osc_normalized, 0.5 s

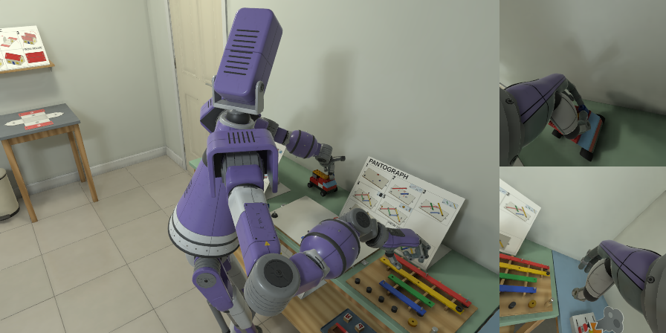R 457 -317 291, 40 -9 -91, 92 4 40, 42, tips 15 18 124, 24 75 125, 6 76 125, -10 40 66. L 523 490 71, 20 -2 -98, -31 -95 -4, 4, tips 18 -33 106, 19 -58 108, 6 -45 63, -10 -43 56. Base. Camera -37 -983 981, 9 87 -48, 99 -11 -1

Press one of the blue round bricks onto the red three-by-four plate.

[0.000, 0.000, 0.000, 0.000, 0.000, 0.000, 0.13, 0.000, 0.000, 0.000, 0.000, 0.000, 0.000, 0.000, 0.000, 0.000, 0.000, 0.000, 0.000, 0.009, 0.006, 0.032, 0.000, 0.000, 0.000, 1.00, 0.000, 0.000, 0.000, -0.001, 0.006, -0.009, 0.000, 0.000, 0.000, 0.000, 0.000, 0.000, 0.000, 0.000, 0.000]
